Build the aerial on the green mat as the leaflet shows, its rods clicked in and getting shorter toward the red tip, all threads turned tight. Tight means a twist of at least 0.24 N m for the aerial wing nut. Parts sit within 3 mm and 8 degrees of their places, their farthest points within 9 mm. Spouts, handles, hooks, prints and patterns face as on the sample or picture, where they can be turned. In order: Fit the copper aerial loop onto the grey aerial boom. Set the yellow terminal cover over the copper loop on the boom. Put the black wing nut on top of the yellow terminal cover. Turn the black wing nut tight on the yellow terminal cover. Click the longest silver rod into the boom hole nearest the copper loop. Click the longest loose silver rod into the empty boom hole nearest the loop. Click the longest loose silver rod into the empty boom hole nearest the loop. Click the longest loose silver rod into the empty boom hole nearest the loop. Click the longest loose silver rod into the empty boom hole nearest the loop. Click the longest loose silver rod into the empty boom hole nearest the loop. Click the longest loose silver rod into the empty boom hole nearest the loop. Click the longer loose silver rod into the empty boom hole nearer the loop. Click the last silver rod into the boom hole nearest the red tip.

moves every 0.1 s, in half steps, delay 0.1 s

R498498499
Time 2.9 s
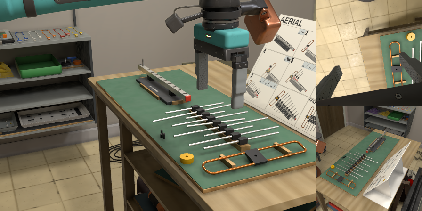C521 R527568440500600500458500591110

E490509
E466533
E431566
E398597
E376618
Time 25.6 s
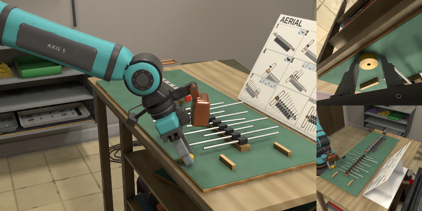C521 R517621482543590498505500600042

R498498500500500500460
R498498500500500500460
R498496500500500500460
hold
hold
hold
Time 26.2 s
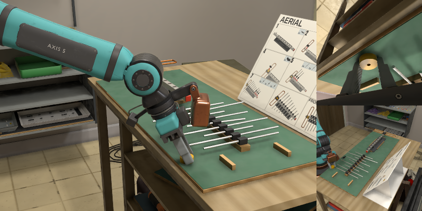C521 R517621482543590498505500600029

R498496502
R498484502
R498468500
R496452500
R496440500
R496428502
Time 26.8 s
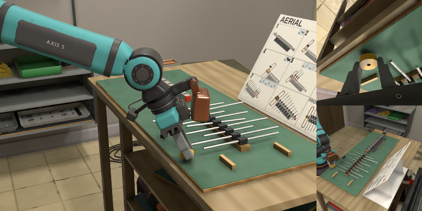C521 R517617482543590498505500600029

R498418504
R496412508
R495408518500498498500
R490414549500494498500
R484424583500488500500
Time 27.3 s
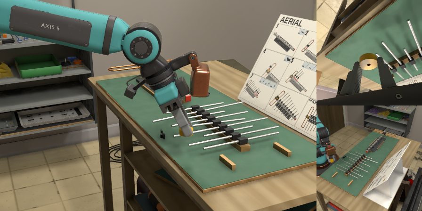C521 R517602484543590498505500600029

R479446617500484500500
R474468639500482500500
R471484652500480500500
R469492657500480500500
R469496661502480500500
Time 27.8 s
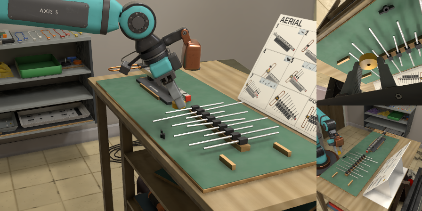C521 R513594506544590502495501600029

R469498660502480500500
R469498662502478500500
R469500661502478500500
R469500661502478500500
R470500661502480500500
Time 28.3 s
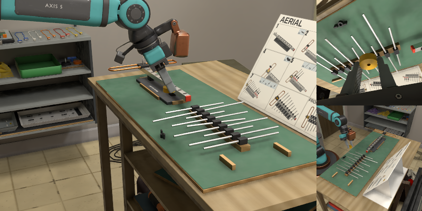C521 R508594536543590507481501598029

R469500661502480500500
R469498661502480500500
R470498659502478500500
R470498660502478501500
R469500660502478501500
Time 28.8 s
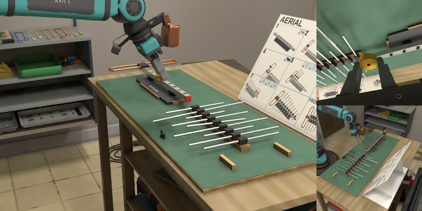C521 R502593566542590513469501595029

R470500661502480501500
R470500662500480500500
R470500660500480500500
R470500661500478500500
R470500660502478501500
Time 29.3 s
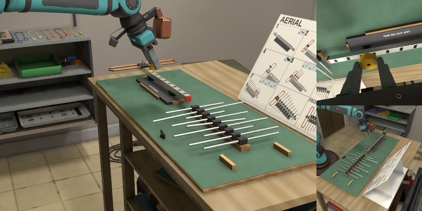C521 R497594596539590518457501590029

R470498659503480499500
R470498658503480499500
R470498658503480499500
R470498659502480501500
R470500659502480501500
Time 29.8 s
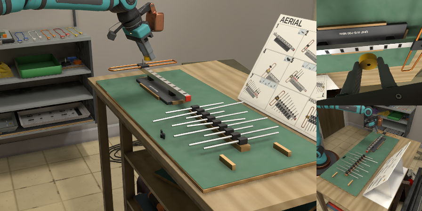C521 R492594626537590523445501584029

R471500654502480501500
R473502642502480501500
R475504624502482501500
R479512598
R485518571501490498500
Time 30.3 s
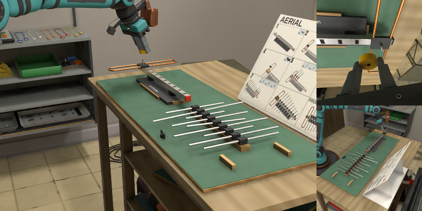C521 R487595653533590528435500576029

R491526545
R494528522
R498522509
hold
R499504499
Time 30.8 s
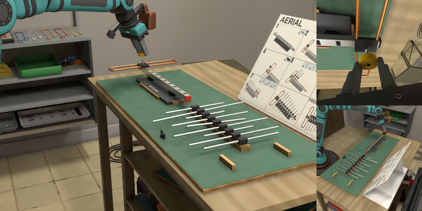C521 R485599661533590529433501574029

hold
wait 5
R501496496
hold
hold
R500502494501500501500
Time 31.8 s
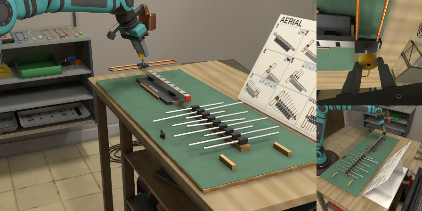C521 R485600661533590529433501574029

R501508493
R501514493
R501518496
R500524497
R500530497
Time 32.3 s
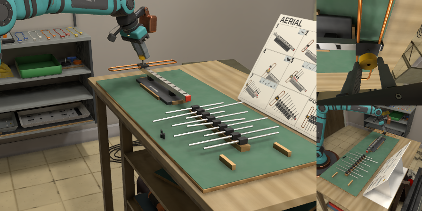C521 R486602660532590530433500574029

R500538497
R500544497
hold
hold
R500546500
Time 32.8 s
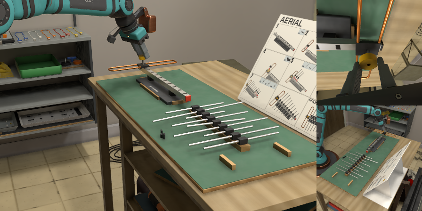C521 R486602660534588532433499574029

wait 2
R500538500
R500528500
R500518500
R500506500
R500498500
R500490500
